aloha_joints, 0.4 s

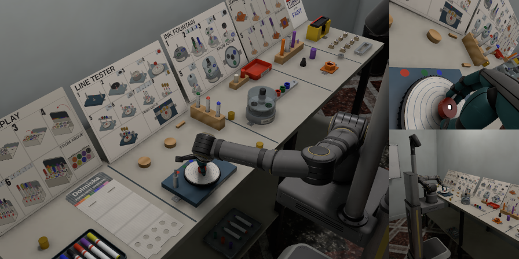R joints -102 77 -84 91 41 71 75, 407 275 894, 0 0 -100, 57 -82 0, 29, tips 6 18 104, 21 60 106, 5 60 105. Torso joints 532. Base. Camera -266 1132 1920, 50 -61 -62, -78 -63 -1
[-1.782, 1.347, -1.464, 1.596, 0.720, 1.243, 1.315, 0.36, 0.006, 0.018, 0.104, 0.021, 0.060, 0.106, 0.005, 0.060, 0.105, 0.532, 0.000, 0.000, 0.000]

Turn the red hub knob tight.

[-1.891, 1.228, -1.429, 1.805, 0.740, 0.922, 0.961, 0.35, 0.012, 0.019, 0.105, 0.020, 0.060, 0.106, 0.005, 0.059, 0.106, 0.532, 0.000, 0.000, 0.000]
